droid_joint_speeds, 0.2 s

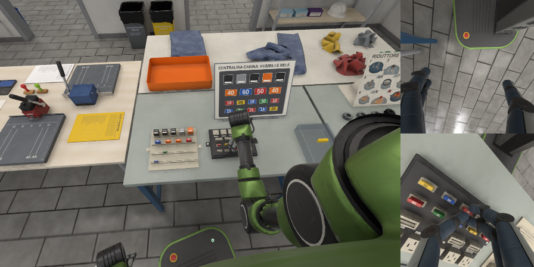R joints 16 3 102 -20 -87 -135, 465 -346 849, -13 19 -97, -43 87 23, 0, tips 0 -6 142, 12 11 146, -12 3 143. L joints 10 -38 111 -12 -108 -16, 129 253 720, 4 2 -100, -99 11 -4, 126, tips 0 75 145, 12 -74 147, -12 -74 147. Torso joints 662. Base. Head -21 56. Camera 97 -25 1655, 52 -20 -83, -35 -94 0

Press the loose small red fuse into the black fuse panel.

[0.00, 0.01, -0.01, 0.00, 0.00, 0.00, 0.91, 0.000, -0.029, 0.008, 0.000, 0.011, 0.002, 0.000, 0.027, 0.007, 0.00, 0.00, 0.00, 0.00, 0.00, 0.00, 0.00, 0.000, 0.000, 0.000, 0.000, 0.000, 0.000, 0.000, 0.000, 0.000, 0.000, 0.000, 0.000, 0.00, 0.00, 0.00]
